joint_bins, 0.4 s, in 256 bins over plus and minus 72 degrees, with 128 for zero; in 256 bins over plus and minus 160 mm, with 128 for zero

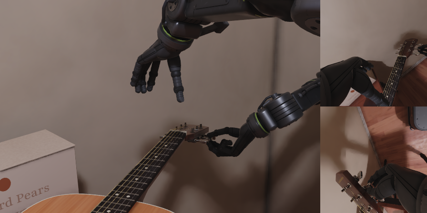R joints 62 4 -94 103 11 -71 -99, 472 176 800, 87 50 0, -5 8 -100, 6, tips 13 29 104, 21 48 106, 5 48 104, -8 36 48, -18 35 44. L joints 35 124 -30 127 105 -47 22, 383 408 995, 0 0 -100, -100 0 0, 81, tips 13 10 103, 18 -89 104, 3 -90 105, -11 -90 102, -24 -88 86. Torso joints 595. Camera -219 906 1224, 74 -60 -31, -64 -77 -3

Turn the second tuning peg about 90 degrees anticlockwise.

128 128 128 128 128 128 128 65 128 123 128 127 135 128 128 133 129 128 128 129 128 128 130 128 128 128 128 128 128 128 255 128 128 128 128 128 128 128 128 128 128 128 128 128 128 128 128
